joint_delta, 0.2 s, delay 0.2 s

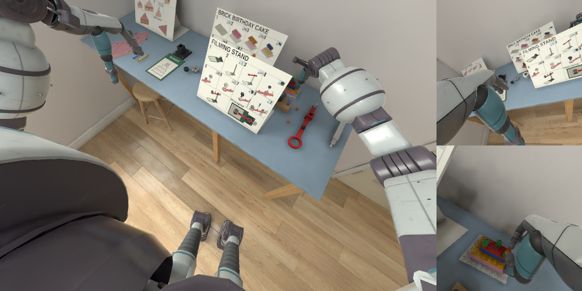R joints 74 31 -57 74 26 -64 59, 922 -205 78, 8 7 -99, 96 -29 5, 1, tips 24 42 134, 27 71 135, 9 55 79. L joints 16 57 30 136 62 -96 24, 493 449 347, 0 0 -100, -100 0 0, 119, tips 21 14 152, 30 -130 154, 6 -130 154. Torso joints 495. Base. Camera 162 19 678, 39 13 -91, 31 -95 0

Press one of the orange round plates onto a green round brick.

R499500499500499500500510t500493500i498509500m500499504 L500500501500500500500500 B500500500
